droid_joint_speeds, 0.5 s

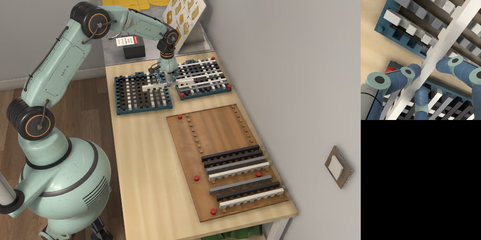R joints 105 48 80 8 54 -65, -175 -579 87, 0 0 -100, 70 -71 0, 27, tips 0 -8 148, 24 15 148, -24 15 148. Torso joints 291. Base. Camera -852 399 1073, 37 -59 -72, -85 -53 0

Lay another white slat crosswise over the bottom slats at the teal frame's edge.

[-0.37, -0.07, 0.08, 0.02, -0.05, 0.39, 0.91, 0.000, 0.000, 0.000, 0.000, 0.000, 0.000, 0.000, 0.000, 0.000, 0.000, 0.000, 0.000, 0.000]
